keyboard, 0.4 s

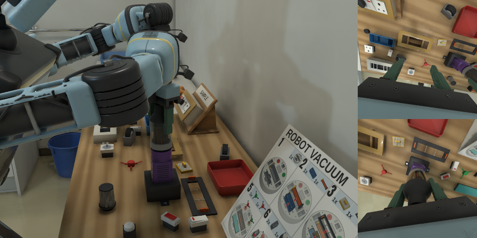R -48 362 862, 0 100 0, 65 0 -76, 57. L -64 304 1125, 0 100 0, 19 0 -98, 70. Base. Camera 1351, 0 37 93, 100 0 0

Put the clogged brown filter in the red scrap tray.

R> r21 k1 q25 x10
